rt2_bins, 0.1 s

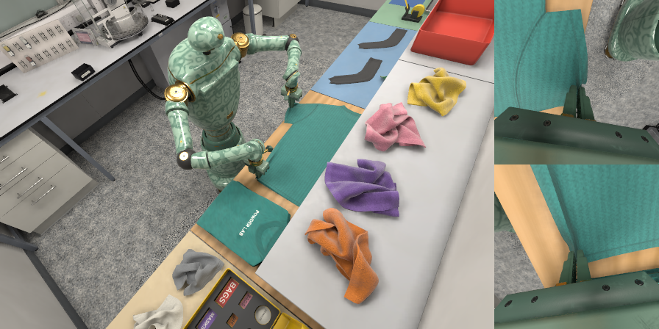R 539 -246 34, 0 1 -100, 100 0 0, 4. L 427 252 35, 0 5 -100, -100 0 0, 4. Base. Camera 971 -706 1054, -42 39 -82, 79 59 -12

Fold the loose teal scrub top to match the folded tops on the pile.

0 120 128 128 128 128 128 255 120 128 128 128 128 128 246 128 128 128
